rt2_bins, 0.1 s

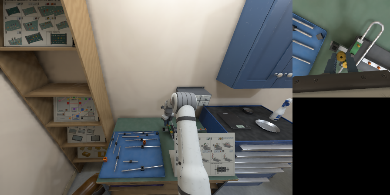R 684 -58 926, 0 0 -100, 55 -84 0, 22. Base. Camera 14 148 1619, 86 -2 -51, -2 -100 0

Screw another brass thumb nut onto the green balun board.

0 133 123 130 128 128 164 254 128 128 128
